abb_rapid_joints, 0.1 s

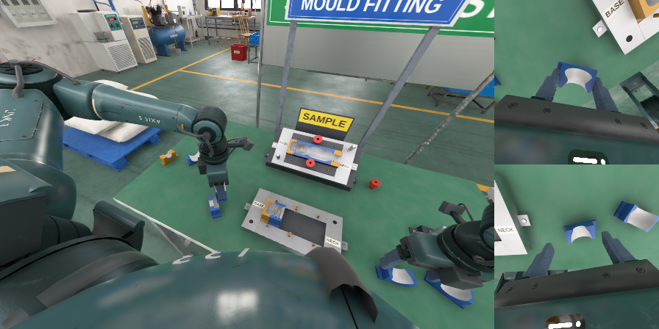R joints 108 67 -124 131 -96 72 -126, 329 -259 74, 0 1 -100, 16 -99 -1, 84. L joints 103 60 -112 130 -92 78 14, 341 224 101, -1 2 -100, -82 -57 0, 56. Torso joints 417. Base. Head 24 46. Camera 103 33 496, 64 28 -72, 40 -91 0
T_ROB_R: MoveAbsJ [108.0,66.7,-123.8,131.4,-95.9,72.2,-125.6], vmax, fine, tool0;
T_ROB_R: g_MoveTo 84.0;
T_ROB_L: MoveAbsJ [103.5,59.7,-112.3,130.0,-91.6,78.5,13.9], vmax, fine, tool0;
T_ROB_L: g_MoveTo 55.5;
Set_torso [416.8];
Set_base [0.0,0.0,0.0];
Set_head [23.9,45.7];

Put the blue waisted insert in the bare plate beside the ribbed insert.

T_ROB_R: MoveAbsJ [107.9,66.7,-123.9,131.4,-96.1,72.0,-125.6], vmax, fine, tool0;
T_ROB_L: MoveAbsJ [103.2,47.6,-110.0,127.6,-89.2,76.9,13.2], vmax, fine, tool0;
T_ROB_L: g_MoveTo 44.2;
Set_torso [417.7];
Set_base [-0.2,0.0,0.0];
